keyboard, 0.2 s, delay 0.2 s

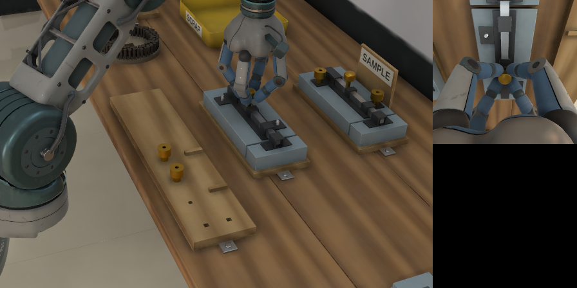R 84 664 1140, -2 100 1, -93 -2 38, 15, tips 0 -17 156, 17 0 156, 0 17 156, -17 0 156. Base. Camera 730, 2 57 82, 100 -3 0

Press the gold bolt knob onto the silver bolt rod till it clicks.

> s1 x14 thumb 0 6 -5 index -8 0 -8 middle 0 -8 -9 ring 8 0 -8
